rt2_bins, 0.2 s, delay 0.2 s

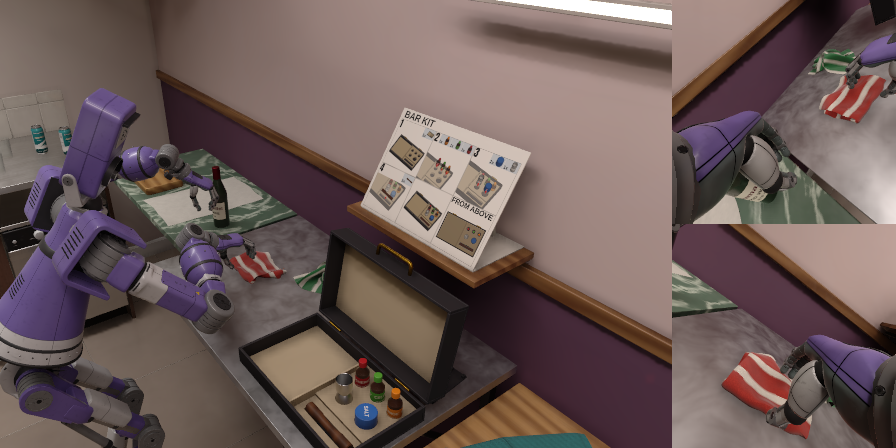R 515 -4 59, 34 0 -94, 94 0 34, 56, tips 15 11 125, 21 81 125, 4 81 125, -12 82 122. L 516 255 146, -1 0 -100, -91 41 0, 25, tips 15 -27 125, 21 -67 125, 4 -67 125, -13 -67 122. Base. Camera -170 -1491 1077, 51 71 -48, 81 -59 0

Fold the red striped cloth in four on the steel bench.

0 134 128 128 127 149 130 112 128 128 128 128 128 128 128 128 128 128 128 128 128 128 128 128 128 128 189 128 128 128 128 128 128 128 128 128 128 128 128 128 128 128
